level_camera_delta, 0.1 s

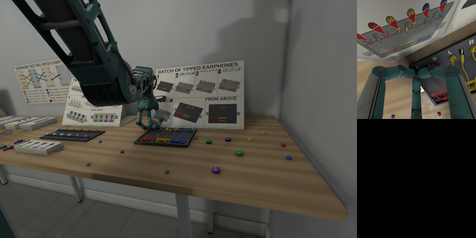R -145 242 670, 0 100 0, 24 0 -97, 8, tips 0 -13 136, 11 6 136, -10 6 136. Base. Camera 255, -3 30 95, 100 10 0

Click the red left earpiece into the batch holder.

R500501500500500500492t500501499i498499499m502499498
